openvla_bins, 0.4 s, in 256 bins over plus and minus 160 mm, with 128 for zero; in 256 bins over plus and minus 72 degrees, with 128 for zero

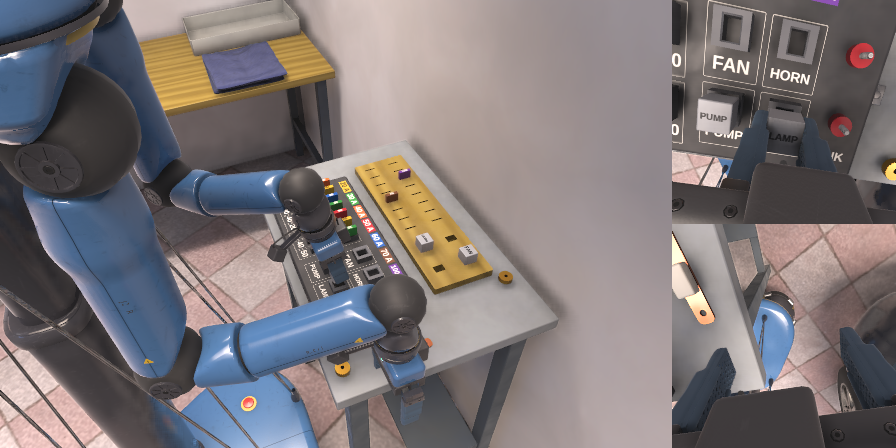R 96 265 788, 7 72 69, 34 63 -70, 94. L 3 89 955, 26 65 72, 34 63 -70, 28. Base. Camera 806, -7 -72 -69

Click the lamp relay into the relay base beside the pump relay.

128 128 128 128 128 128 255 128 131 131 128 128 128 1 128 128 128
